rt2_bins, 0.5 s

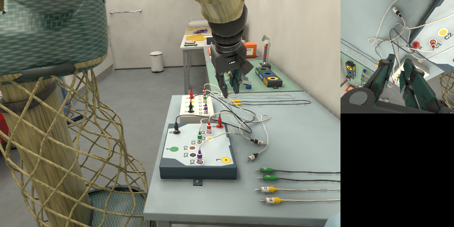R 550 -261 184, 22 43 -88, -98 6 -21, 22. Base. Camera 290 -896 424, 10 90 -43, 99 -15 -7

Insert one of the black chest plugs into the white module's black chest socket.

0 137 117 128 187 140 89 205 128 128 128
